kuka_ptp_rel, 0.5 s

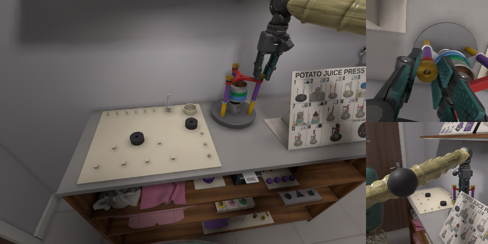R joints 128 53 64 95 -67 -94 43, 743 -349 233, 0 0 -100, 8 100 0, 26. Torso joints 509. Base. Head -3 41. Camera 134 -5 525, 75 -4 -66, -5 -100 0

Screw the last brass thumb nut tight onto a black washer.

PTP_REL {A1 0.05, A2 -0.03, A3 -0.11, A4 0.01, A5 -0.02, A6 -0.06, A7 0.47}
GRIP(40.0)
